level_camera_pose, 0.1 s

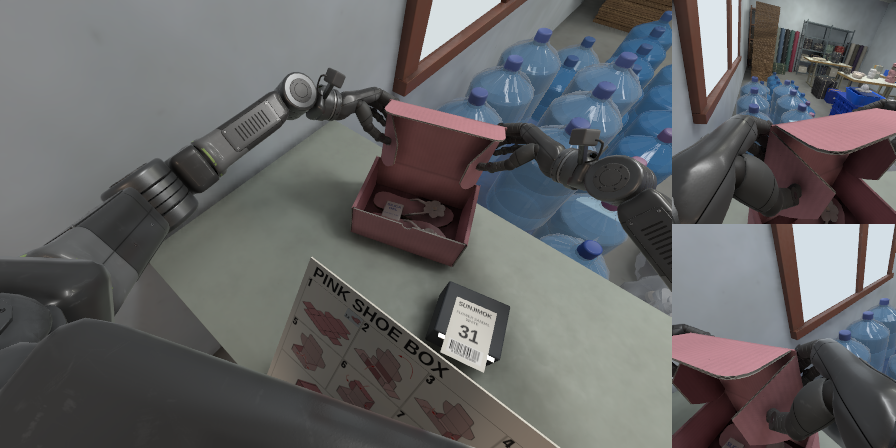R 296 454 470, -72 64 29, 23 -18 96, 52, tips 14 19 124, 21 94 126, 4 80 125, -13 77 122, -28 77 110. L 120 455 542, 71 64 -31, -52 18 -83, 48, tips 14 -20 124, 21 -92 126, 4 -75 125, -13 -75 122, -28 -77 110. Base. Head 17 56. Camera 667, 0 83 55, 100 0 0
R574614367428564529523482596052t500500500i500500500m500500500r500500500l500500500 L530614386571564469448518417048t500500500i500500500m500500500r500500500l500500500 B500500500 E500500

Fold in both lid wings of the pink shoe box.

R573615369426560530528486595045t502504500i500496500m500497499r500504499l501506499 L531615386573560469452513413023t502482496i499511500m500508499r500497500l500495499
